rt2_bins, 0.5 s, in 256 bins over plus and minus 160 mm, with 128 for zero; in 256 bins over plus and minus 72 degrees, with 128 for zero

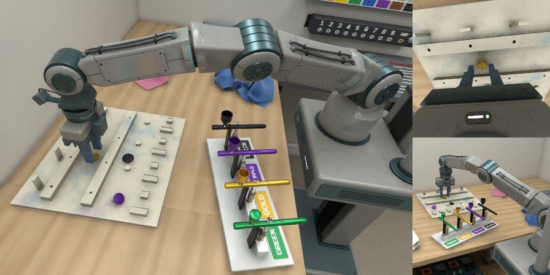R 730 247 835, 0 0 -100, 1 -100 0, 35. Base. Camera 441 654 1341, 3 -72 -70, -99 -13 9

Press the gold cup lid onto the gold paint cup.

0 129 128 120 128 128 128 174 128 128 128
